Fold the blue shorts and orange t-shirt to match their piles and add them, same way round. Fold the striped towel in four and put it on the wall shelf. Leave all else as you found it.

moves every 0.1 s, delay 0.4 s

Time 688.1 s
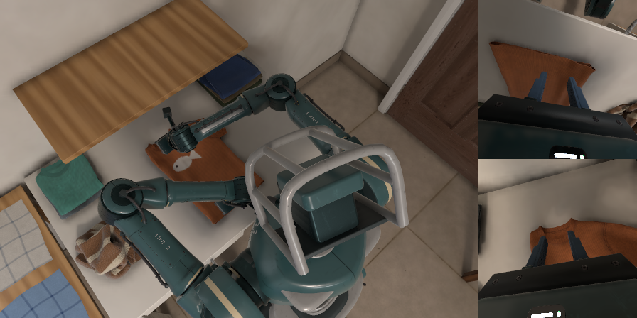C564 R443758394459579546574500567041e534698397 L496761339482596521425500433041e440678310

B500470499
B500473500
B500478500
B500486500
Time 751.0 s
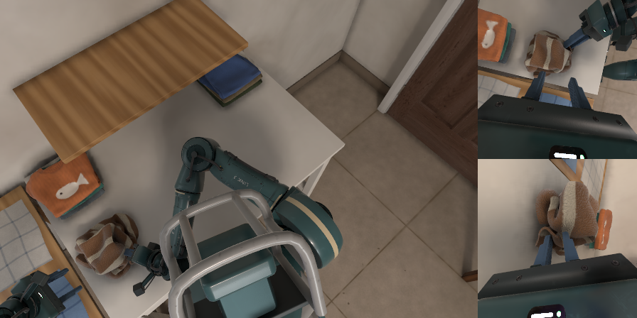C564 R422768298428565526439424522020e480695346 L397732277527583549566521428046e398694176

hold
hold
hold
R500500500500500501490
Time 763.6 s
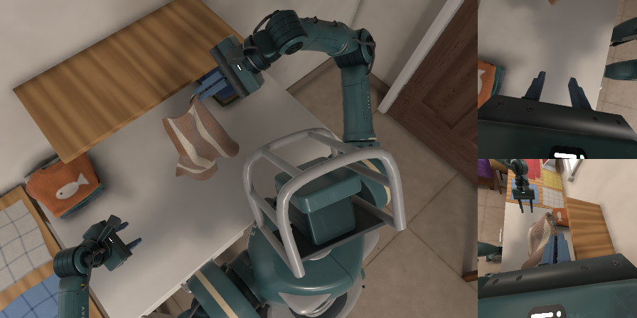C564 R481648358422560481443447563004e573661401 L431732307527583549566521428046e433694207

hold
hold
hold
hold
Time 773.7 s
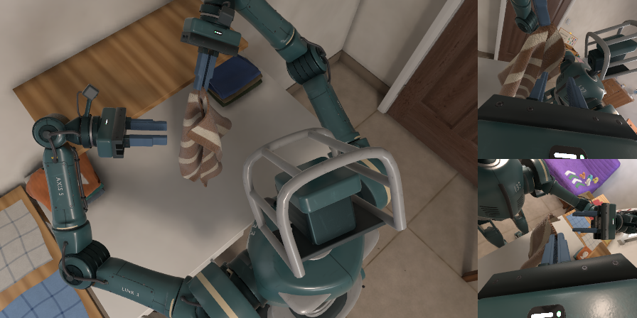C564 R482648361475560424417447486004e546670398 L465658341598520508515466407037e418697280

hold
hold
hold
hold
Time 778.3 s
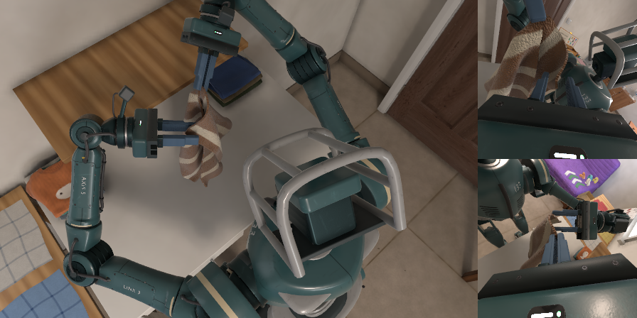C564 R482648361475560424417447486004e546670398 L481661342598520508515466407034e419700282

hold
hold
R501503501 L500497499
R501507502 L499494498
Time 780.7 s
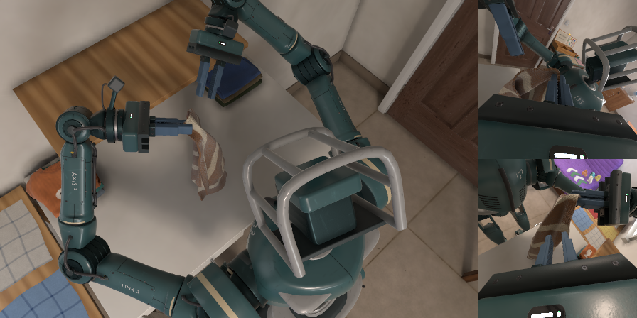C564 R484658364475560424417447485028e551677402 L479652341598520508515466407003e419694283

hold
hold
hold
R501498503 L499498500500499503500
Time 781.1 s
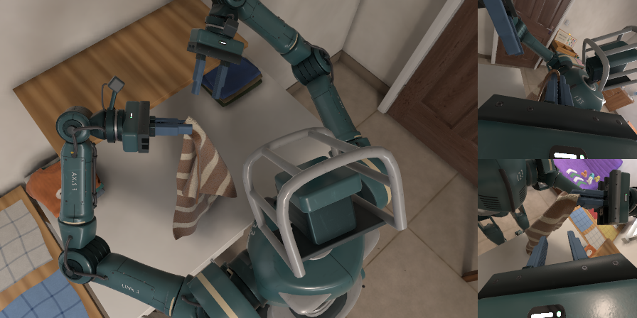C564 R484658365475560424417447485040e551677402 L479652341598520508515466407003e419694283

R502495506500501500503 L499496499500499508500
R505493510500502499500 L498494499500497512500
R507493513500503499500 L496492499500496515500
R508495514500503499500 L495491498499495516500
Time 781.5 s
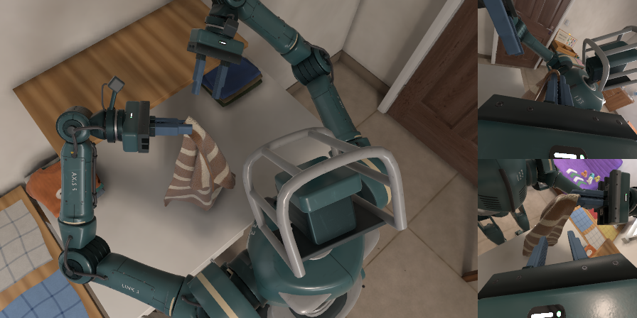C564 R484658365475560424417447485040e551677402 L479652341598520508515466407003e419693283

R508496514499503499500 L495492497499494515500
R510497514499504499500 L494492497499493514500
R511498514499505498503 L493491496498493514500
R512500514499505498500 L493491496498492513500
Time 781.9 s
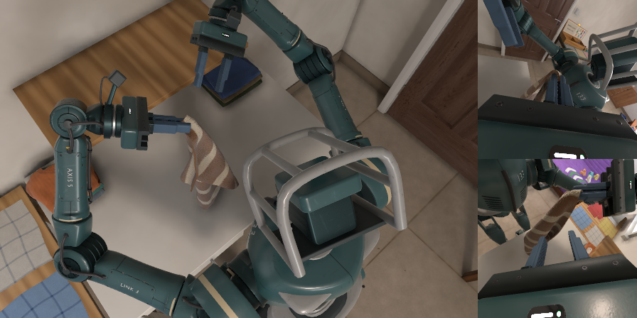C564 R486656369473560424416448488043e553676403 L478649340592538512525470408003e420682283

R513501514499505498500 L493492496499492512500
R517505516498506497500 L492491495501490511500
R520510518497508497500e527511508 L492490494502488511500
R522515519496509496500e533515508 L491490493504485510500
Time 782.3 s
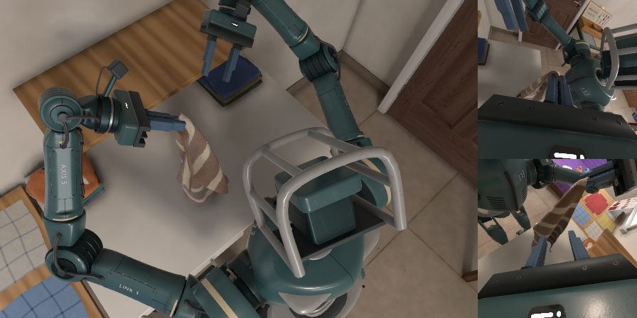C564 R491654375470559425414449494046e558676404 L475646339580557520540474412003e422672281

R522518518495509496500 L491490492505484509500
R519519514495509496500 L491491493504485507500
R515518511496508496500 L493493495502486504500
R510514506497507497500 L495496496500487500500
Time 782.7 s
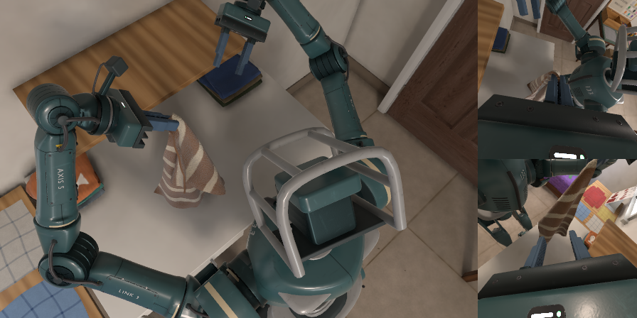C564 R499658383465558427412453505046e568681407 L472642337565569533558484420003e424665275

R506512502497505498500 L496498497498489498500
R504510500497504498500 L496498498496489496500
R503510500497504498497 L497498499494489495500
R503509500497504498500 L498499498493488494500
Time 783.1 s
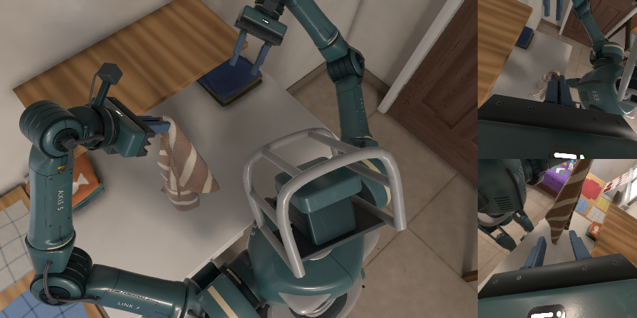C564 R506666388458555428411459520046e580688409 L469638334550572549575493434003e424661268

R504508500497504498500 L498499498493488493500
R503508499498504498500 L498499498493487492500
R503508499498504499500 L498499499492487492500
R503508499498503499500 L499499498491487491500
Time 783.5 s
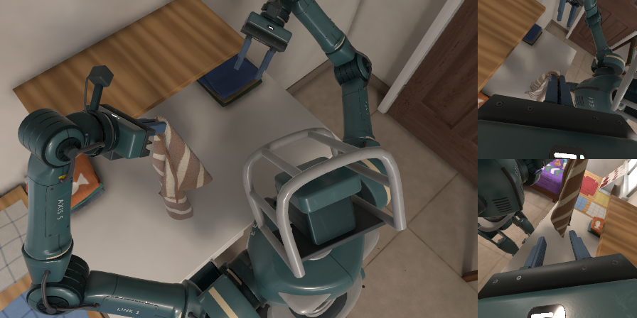C564 R508670388455553428411463528043e585692409 L467638333546572552584483448003e424660265

R503508500498503499500 L499499499491488491500e503494494
R502507499498503499500 L499500499492488491500
R503507498498503498497e511502498 L499499499492487491500
R503507498498503499500e511501498 L499500499491487491500
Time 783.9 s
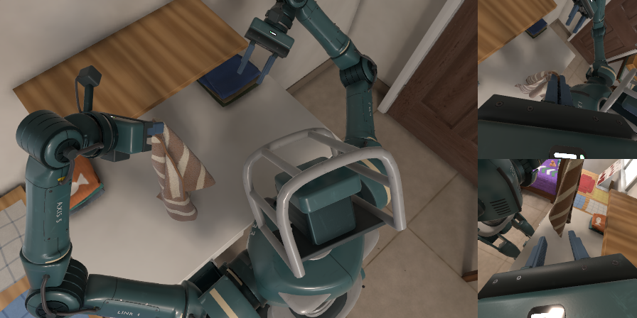C564 R510673388452552429412466534043e590694409 L466637332544573552589468468003e425658264

R503507499497502499500 L499499498492488491500
R502507499497502499500 L499499499492488491500
R502507498498503499500 L499500499492488491500
R502507498498503499500 L500500499493489492500
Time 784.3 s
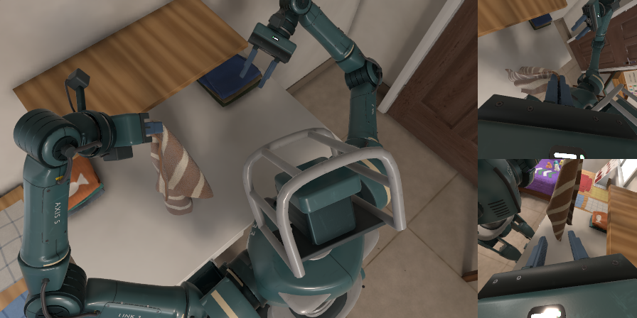C564 R511677387450551430413469539040e594696408 L466637332545574550588453490003e425657261

R501508498498503499500 L500500499494489493500
R501508498498503499500 L499500499493489493500
R501507498497503499500 L499500499493488492500
R501508497497502499500 L499500499493488492500
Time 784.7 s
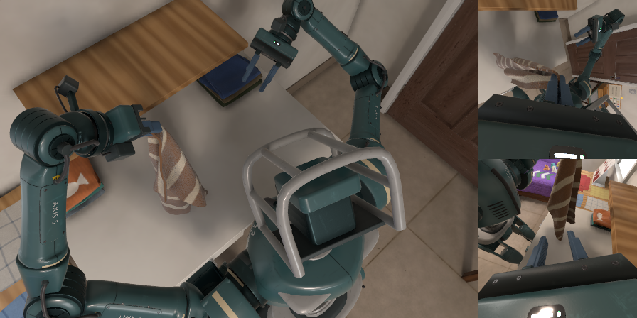C564 R512680387448549430415472544040e598698407 L466637331546574550581442512003e426656260

R500508497498502500500 L499500499493488492500
R500508497498503500500 L499499500493488492500
R500507497497503499500 L500499500493488492500
R500507496497503499500 L500500499493488492500
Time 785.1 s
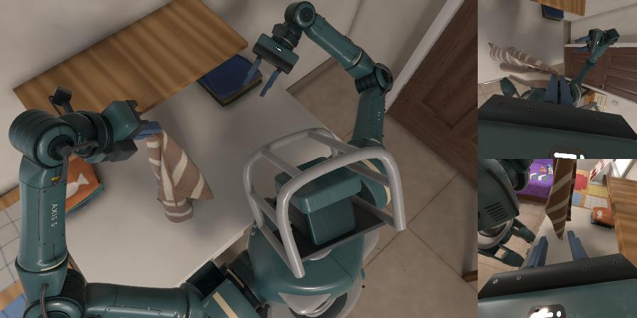C564 R512683386445547430416475549040e602699406 L465637331545574550570436531003e426655258

R499508496498502499500 L499500499493487491500
R499508496498502500500 L499500499493487491500
R499508496498503500500 L499500500493488492500
R499507496498503500500 L500500500493488492500
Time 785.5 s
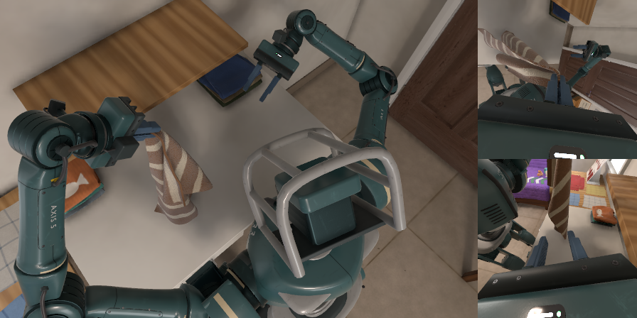C564 R512687384443545431418478553040e605701405 L465637331545574550555433550003e427655257

R498507496497502499500 L500500500493488492500
R498506496497502499500 L499500499493488492500
R498506497498502500500 L499499500493489492500
R499506496498502500500 L500499500493489492500
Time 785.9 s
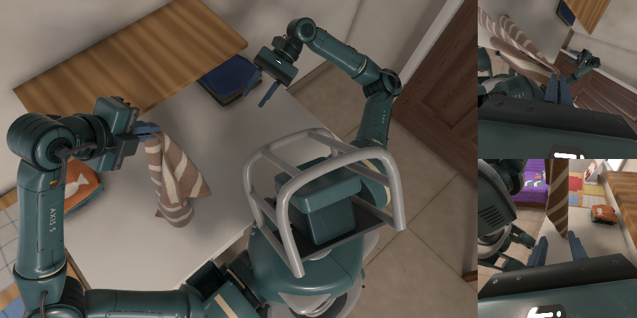C564 R512690382440543432420479557040e608702403 L465637331545574551536433565003e427654255

R498506497498502500500 L501500500493489493500
R498505496498502500500 L500500500494489493500
R497505496498502500500 L500500500494489493500
R497505496 L500500499493489492500
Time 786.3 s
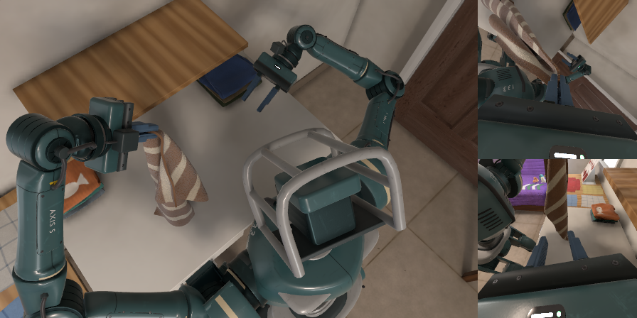C564 R511693381439540432422482560040e610703402 L464637330545574551515438577003e428653254

R497505496499502499500 L500500500493489492500
R497505496498502499500 L500500500493489492500
R497505496498502500500 L500500500493489492500
R497505496498502500500 L500500500493488492500
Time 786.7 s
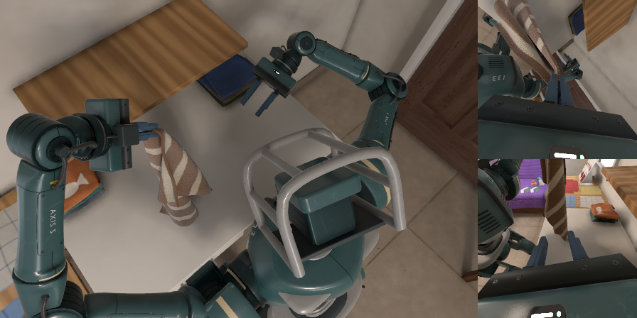C564 R510695379437538433424484563040e611704402 L465637330545574551496445584003e428652253

R496505496e503498499 L500500500493488492500
R496504496499501500500 L500499500493488492500
R496503495498501500500 L499500500493488492500
R496504495498502500500 L500500500493488491500
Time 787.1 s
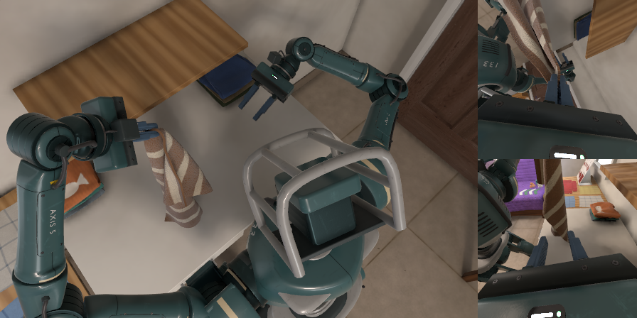C564 R508697377435537434425486565040e612704401 L465637330545574550475456586003e429651252

R495504495 L500500499493487491500
R495504495499501500500 L500500499493487492500e505496495
R495503495498501500500 L500499500493488492500
R496502496 L500499501494490493500
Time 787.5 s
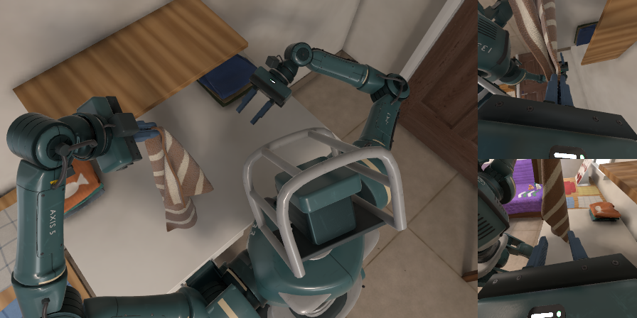C564 R507699375434536434427488567040e613704401 L464637330545574550455470584003e429650251

R497501498 L500500501496493495500
R499501499500501500500 L500500500498496497500
hold
hold
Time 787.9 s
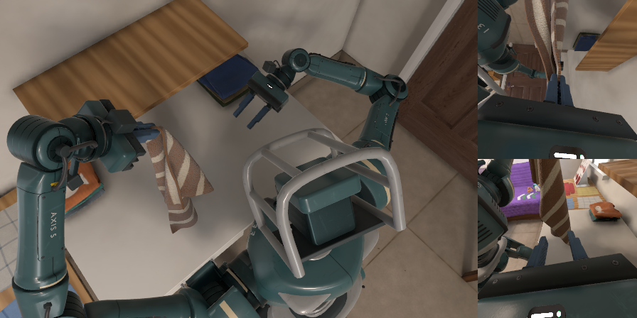C564 R505700373433534435428489569040e612705401 L465637330545574551437485577003e431649249

hold
hold
hold
hold
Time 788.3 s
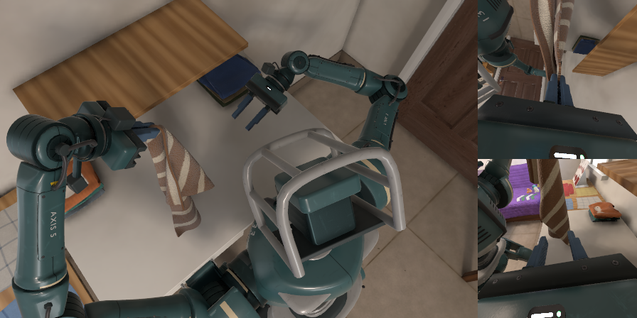C564 R504701373432534435429489569040e612705401 L465637330545574551433489574003e431649249

hold
hold
hold
hold
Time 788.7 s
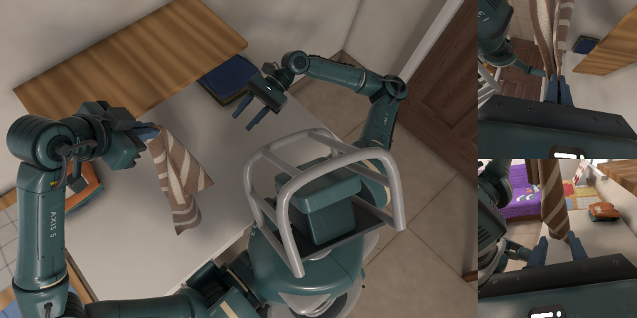C564 R504701373432534435429489569040e612705401 L464637330545574551433489574003e431649249

hold
hold
hold
hold
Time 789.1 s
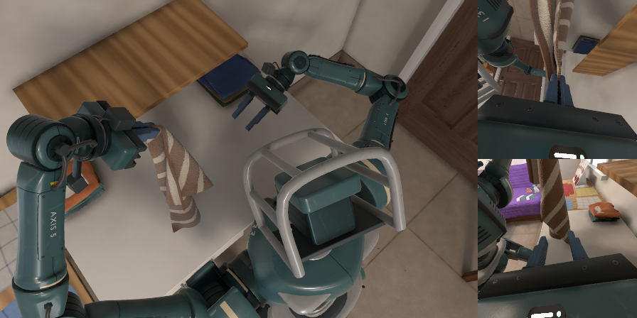C564 R504701373432534435429489569040e612705401 L464637330545574551433489574003e431649249

hold
hold
hold
hold
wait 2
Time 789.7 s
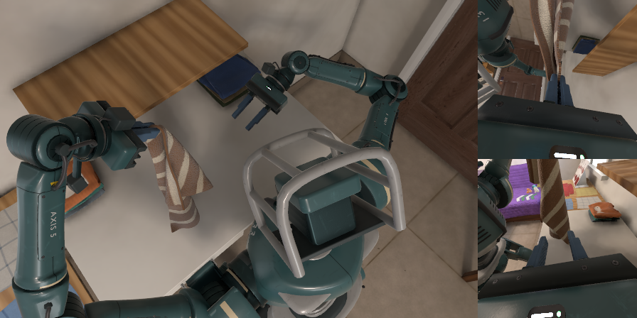C564 R504701373432534435429489569040e612705401 L464637330545574551433489574003e431649249

hold
hold
hold
hold
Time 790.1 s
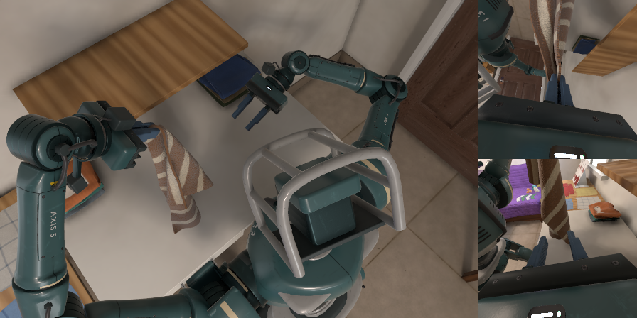C564 R504701373432534435429489569040e612705401 L464637330545574551433489574003e431649249

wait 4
R498499498499501500500 L496500502500498500500
R496497497497502500500 L490500505500495500500
R493496495496504500500 L484500508500492500500
R491495493496505501500 L481500509500490500500
R490495492496505501500 L480500510500489500500
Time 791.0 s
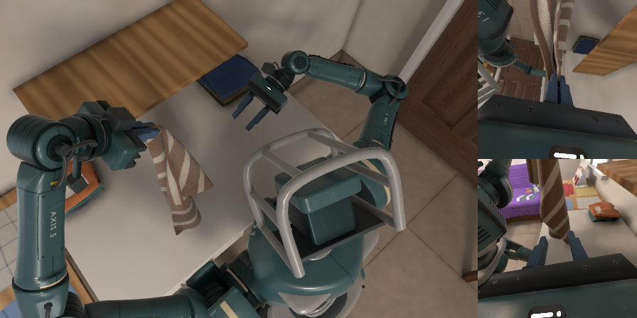C564 R504701372432534435429490570040e612705401 L464637331544574551433489573003e431649249

R489495491495505501500 L480500510500489500500
R488495491495506501500 L480500510500490501500
R488495490496505501500e497497502 L481500509500490501500
R488496490496505502500 L483500508500491500500
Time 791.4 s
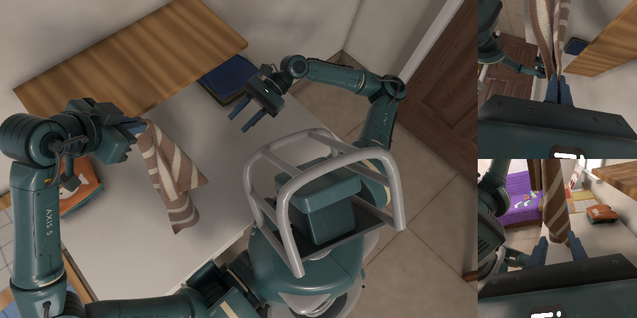C564 R500699370427529438434494575040e611706402 L456637335537574557423489563003e431649249

R487496490496505502500 L484500506501492500500
R487497489496505502500 L484500506501492501500
R487495489497505502500 L485499505500492501500
R486496489497505502500 L487500505500492500500
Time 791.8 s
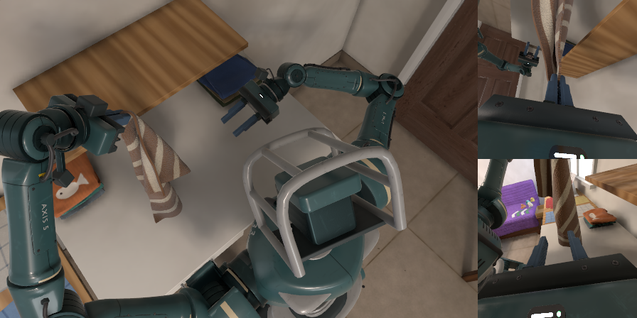C564 R495696366422524442440497580040e609705403 L448637339528574561415489552003e431648250

R485497489497505503500 L489500504500493500500
R485497487497504503500 L489500503500494501500
R485497487498504503500e488489506 L490500503500494501500
R484497487498505503500 L490500503501494500500
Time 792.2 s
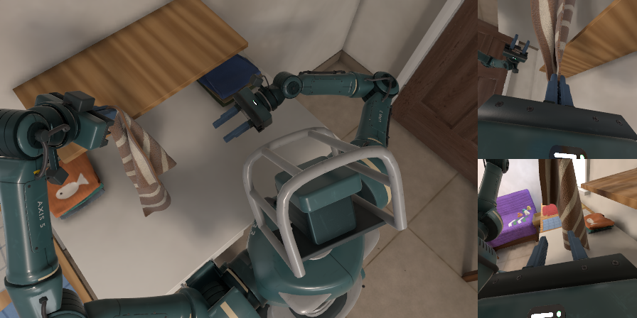C564 R489695361417519447446500584040e605705404 L442637341520574564410488542003e432647250

R483497487498506503500 L490499502501494500500
R485497488498505503500e483483505 L491499502500495501500
R487497487499503503500e481499504 L492500502500495501500e501498501
R486498488499503503500e476517504 L493500502500496500500e502498498
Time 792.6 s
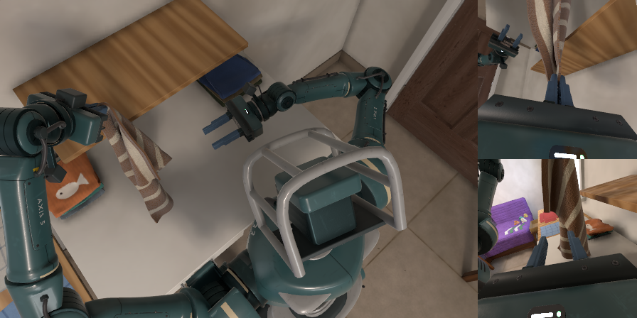C564 R482694355413513452452501588040e599701407 L437637343514574566407488534003e432647250

R483498487498505503500e468531502 L492500501500496500500
R481497485498506504500 L492500501501495500500
R480496484498506505500 L493500501500495500500
R479496484498505505500 L494500501500496500500
